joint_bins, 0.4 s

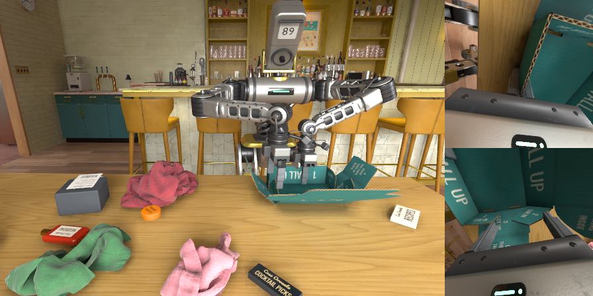R joints 82 27 -87 84 87 -91 -34, 479 -110 90, -7 0 -100, 100 1 -7, 97. L joints 95 18 -119 111 81 -63 3, 349 42 15, 4 0 -100, 100 -3 4, 3. Torso joints 328. Base. Camera 1191 -316 402, -96 5 -28, 5 100 0

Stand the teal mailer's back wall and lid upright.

123 145 125 181 110 138 163 214 128 128 128 127 128 128 127 1 128 128 128 128
